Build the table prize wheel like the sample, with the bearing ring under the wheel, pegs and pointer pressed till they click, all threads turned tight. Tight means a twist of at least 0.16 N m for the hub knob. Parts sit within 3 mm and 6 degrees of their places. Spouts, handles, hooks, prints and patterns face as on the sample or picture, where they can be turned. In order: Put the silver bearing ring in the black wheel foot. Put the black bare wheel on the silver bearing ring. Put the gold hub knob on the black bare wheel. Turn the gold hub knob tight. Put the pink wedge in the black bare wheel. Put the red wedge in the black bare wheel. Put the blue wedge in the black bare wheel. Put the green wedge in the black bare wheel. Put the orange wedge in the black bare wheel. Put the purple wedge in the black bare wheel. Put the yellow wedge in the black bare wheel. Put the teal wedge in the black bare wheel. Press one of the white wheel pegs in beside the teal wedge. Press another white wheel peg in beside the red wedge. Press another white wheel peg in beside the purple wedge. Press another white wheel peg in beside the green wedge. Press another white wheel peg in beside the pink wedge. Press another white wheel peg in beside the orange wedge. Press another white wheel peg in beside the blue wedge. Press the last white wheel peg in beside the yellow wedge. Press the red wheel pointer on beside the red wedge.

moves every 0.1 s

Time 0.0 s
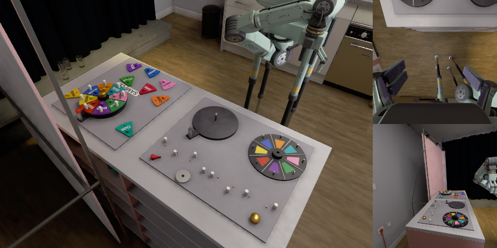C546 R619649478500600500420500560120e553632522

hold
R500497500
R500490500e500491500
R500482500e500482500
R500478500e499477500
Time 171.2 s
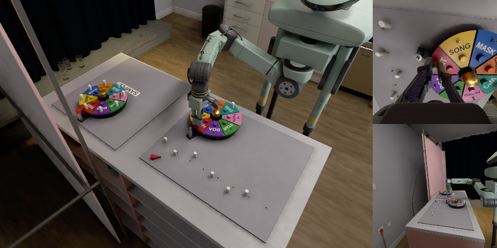C546 R511692439500600500553500585011e542642524

R500511500
R500513500
R500514501
R500512501
hold
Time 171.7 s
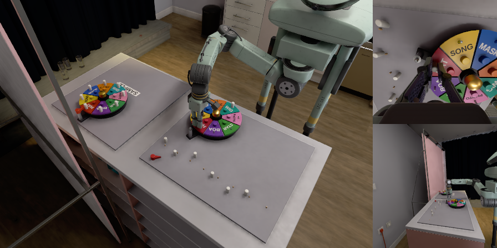C546 R511694439499600499553501585011e542644524

R500512500
hold
hold
R500503501e502497501
R500495501
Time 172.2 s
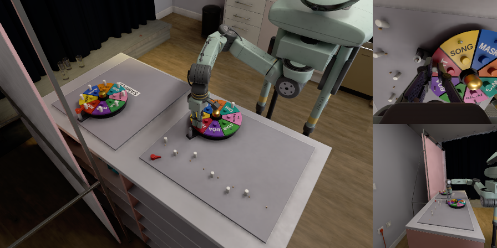C546 R511694439500600500553500585011e542643524

R501494501
hold
hold
R500499500500500500513
hold
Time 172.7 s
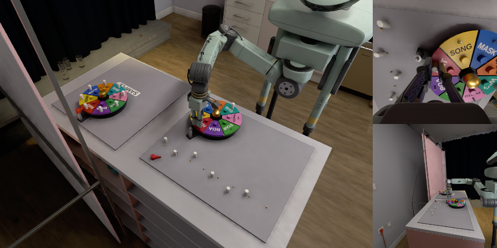C546 R511693439500600500553500585016e542642524

hold
hold
R500498499
R500488497
R499479492
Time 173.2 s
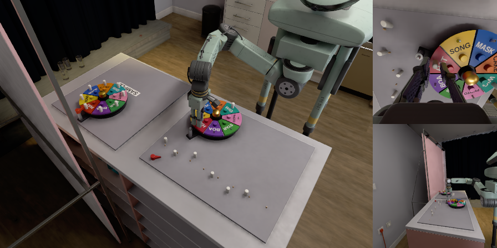C546 R511689439500600500553500585024e542641523

R497480476
R494488458e485489460
R493501448
R493511448
R494517453
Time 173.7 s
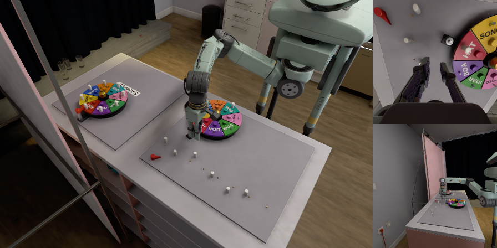C546 R509688416500600500553500585024e535639504

R495519462
R496519474e492507477
R498517485e496505488
R499510494
R499504498
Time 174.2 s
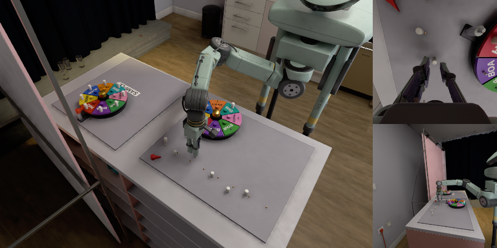C546 R507695406500600500553500585024e531642493

R499501500500500500500
hold
hold
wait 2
R501505500
R501511499
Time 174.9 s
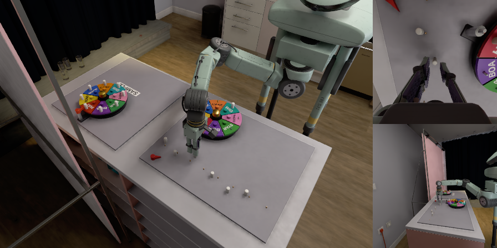C546 R507696406500600500553500585024e531643493

R500517500
R500518500
R500515500
R500510500
R500505500
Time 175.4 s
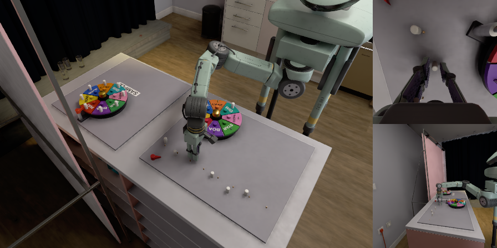C546 R507704406500600500553500585024e530647493

hold
hold
R500500500500500500476
hold
hold
hold
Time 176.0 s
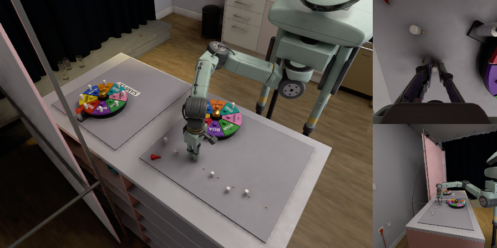C546 R507704406500600500553500585013e530647493

hold
hold
hold
hold
R502495502
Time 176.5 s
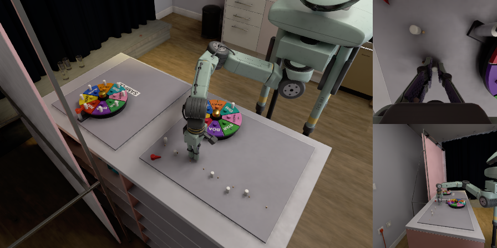C546 R507704406500600500553500585012e530647493

R505486505e504490506
R511478513e508484514
R520474523
R526474530
R530475534e512495535
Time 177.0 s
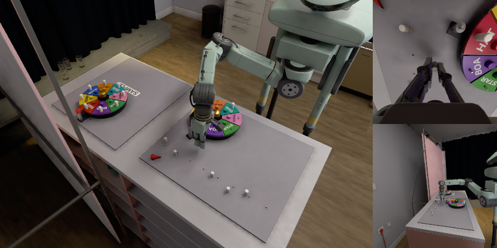C546 R515694414499600500553501585012e534640503

R530478534e510503533
R526483530e510503529
R521491524
R515501516
R508505509
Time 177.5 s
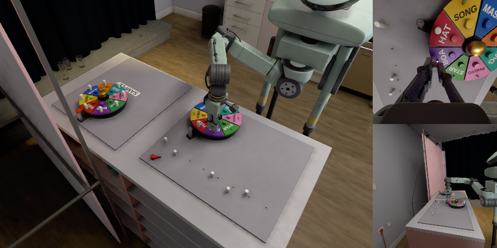C546 R527687428500600500553500585012e539641517

R503504503
hold
hold
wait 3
R500500501
hold
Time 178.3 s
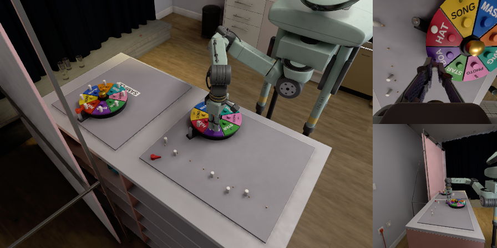C546 R528688429500600500553500585012e539641518

R500500500
hold
R500501500
R500503500
R500505500
R500507500
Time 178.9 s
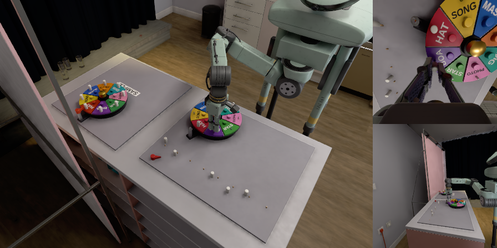C546 R528689429500600500553500585012e539642518

R500507500
R500507500
R500506500
hold
hold
hold
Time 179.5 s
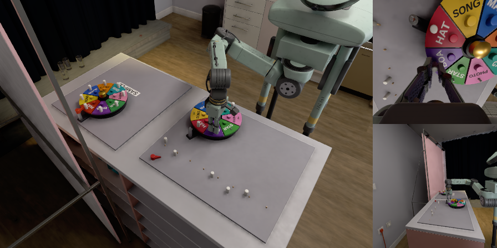C546 R528692429500600500553500585012e539643518

R500506500
R500510500
R500513500
R500514500
R500514500
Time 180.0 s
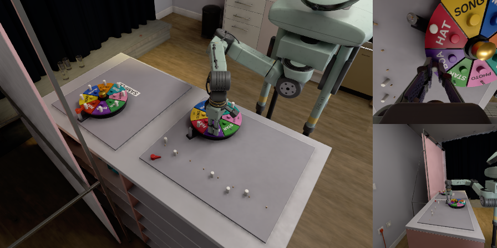C546 R528694429500600500553500585011e538645518

R500512500
hold
hold
R500503500
R500495500e503494501
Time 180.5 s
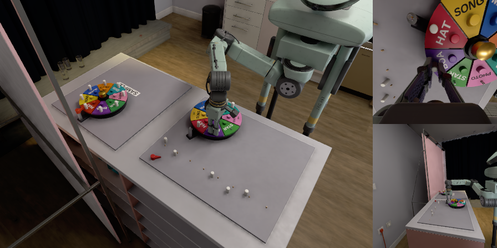C546 R528694429500600500553500585011e538645518

R500494500
hold
hold
hold
R500498500500500500513
hold
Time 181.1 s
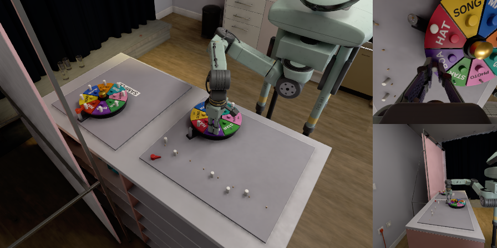C546 R528693429500600500553500585011e539643518

hold
R500500500
hold
hold
R500494498
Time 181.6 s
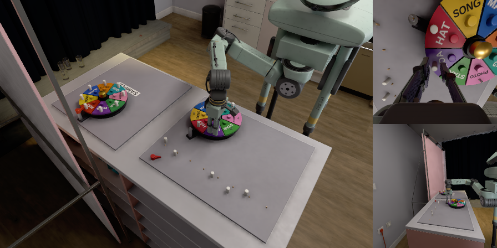C546 R528692429500600500553500585025e539643518

R500483496
R498477484
R496480465
R495490450
R494502444e487493447
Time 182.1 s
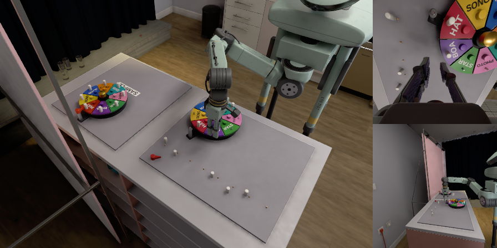C546 R526684416501600500553499585025e535639504

R494510445
R494513444
R494515448499500501500
R495516454
R496516466e498507469
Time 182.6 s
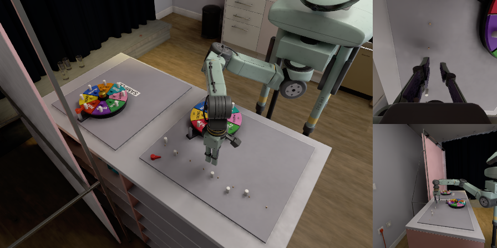C546 R524690388501600501553499585025e531641477

R497516478e499505481
R498513488
R499507496
hold
hold
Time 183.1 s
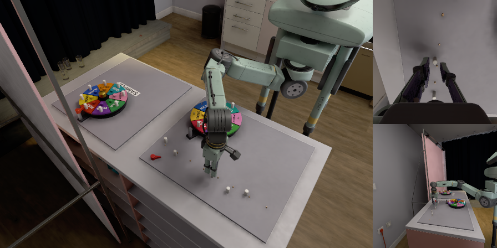C546 R523695382500600500553500585025e530643472

R500500500
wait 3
R500506500
R500512500
R499517500
R499519500
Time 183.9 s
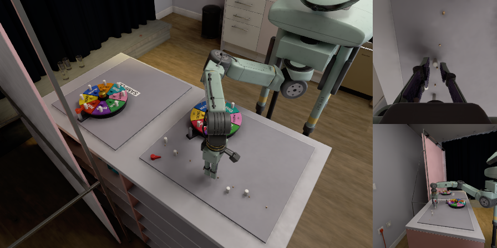C546 R523699382500600500553500585025e530645472

R500516500
R500510500
R500504500
hold
hold
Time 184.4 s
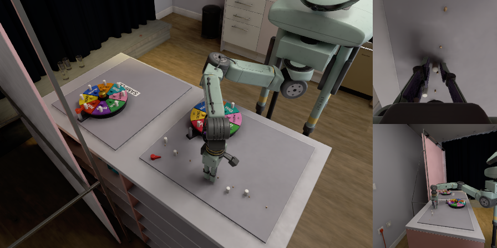C546 R523704382500600500553500585025e529648472

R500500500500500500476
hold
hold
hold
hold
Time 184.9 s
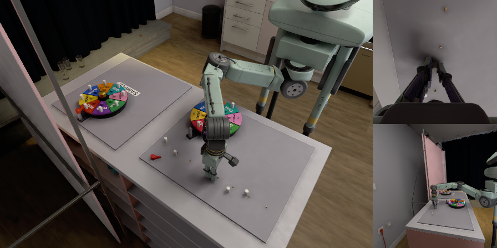C546 R523704382500600500553500585012e529648472

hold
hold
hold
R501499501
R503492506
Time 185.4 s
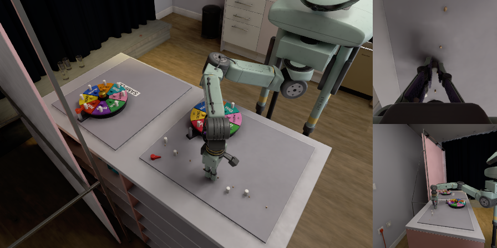C546 R523704382500600500553500585012e529648472

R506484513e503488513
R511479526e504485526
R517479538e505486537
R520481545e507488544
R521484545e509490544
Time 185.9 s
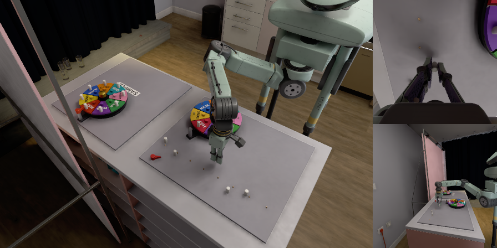C546 R530695397499600499553501585013e531641488

R521486546e511492543
R522486547e513493545
R522486548e515495545
R521487547e517497544
R519491541
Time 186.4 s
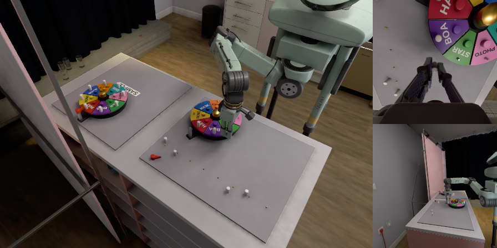C546 R540687422499600499553501585012e538638512

R517495536
R512501525
R507506516
R503506507
hold
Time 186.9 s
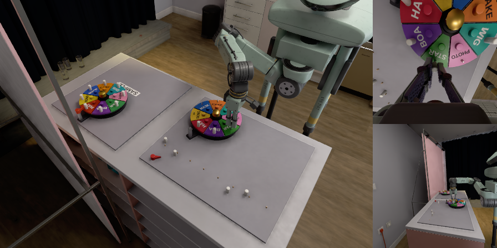C546 R546688434500600500553500585012e543640523

hold
hold
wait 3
R500503501
R501505501
R501506501
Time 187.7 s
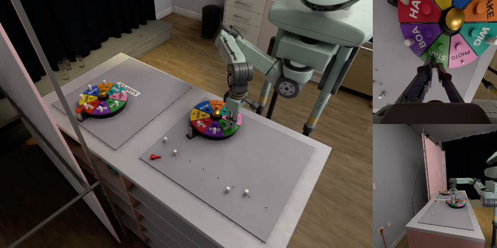C546 R546689434500600500553500585011e543641523

R500506501
R500507501
R500507500
R500505500
hold
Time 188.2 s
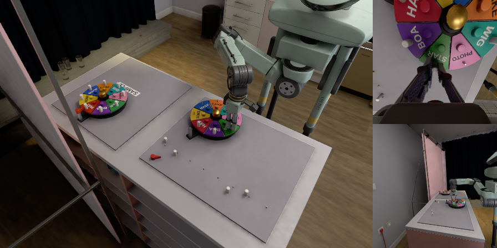C546 R546692434500600500553500585011e542642524

hold
R500506500
R500510500
R500512501
R500513501
R500511500
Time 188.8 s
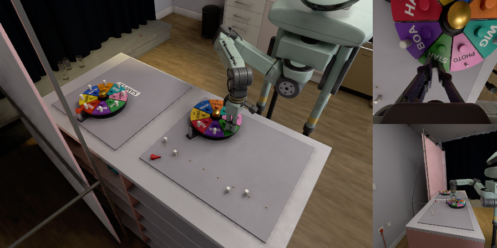C546 R546694434499600500553501585011e542643524

R500512500e500502501
Re500502501
hold
R500512501
hold
R500510500
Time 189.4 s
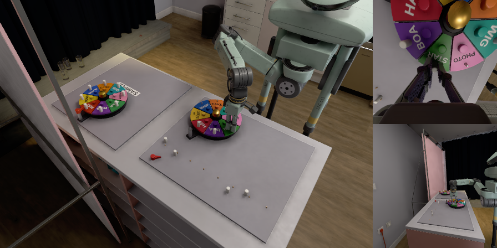C546 R546694434499600500553501585011e542643524

R499503500
R499495500
R499494500
hold
hold
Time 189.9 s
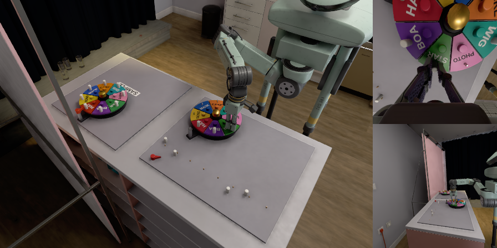C546 R546693434500600500553500585011e542643524

hold
R500499499500500500513
hold
hold
hold
hold
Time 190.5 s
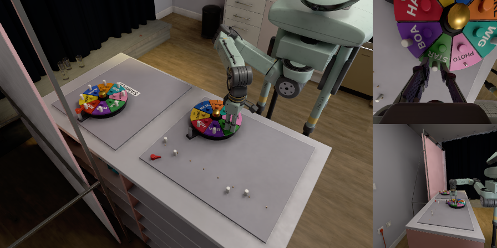C546 R546693434500600500553500585025e542642524

hold
R500494499
R500483497
R501476485
R503477466e492479465
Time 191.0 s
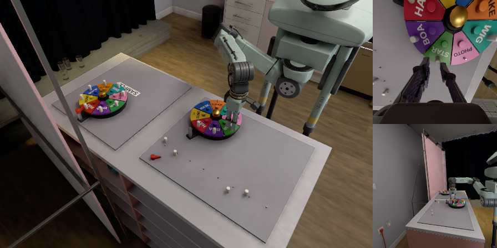C546 R546685430500600500553500585025e542639521

R504486451e482488449
R504497444e477501442
R504505444e481504443
R504508445
R505509444
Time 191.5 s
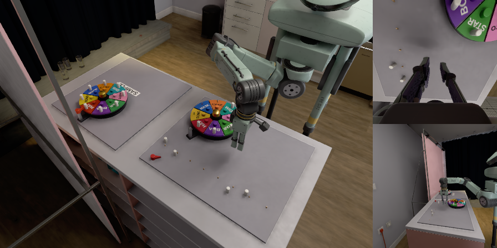C546 R549685401500600501553499585025e533637492

R505510443
R504510443
R504510443e503502446
R504511448e506503451
R503511455
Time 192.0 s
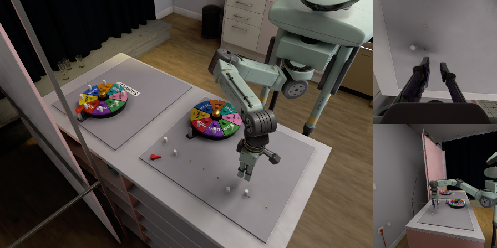C546 R552690372500600501553499585025e534637462

R502513465
R501515478
R500513488
R500507496
hold
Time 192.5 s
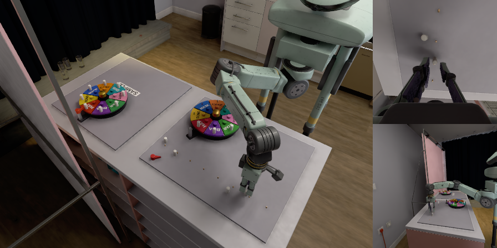C546 R553695363500600500553500585025e536641452

hold
hold
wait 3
R500506499
R499512499
R499517500
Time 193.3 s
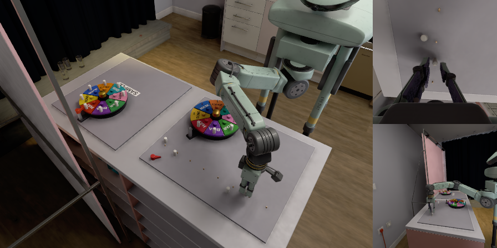C546 R552698363500600500553500585025e535643452

R500519500
R501515500e498504501
R500509500
R500504500
R500502500
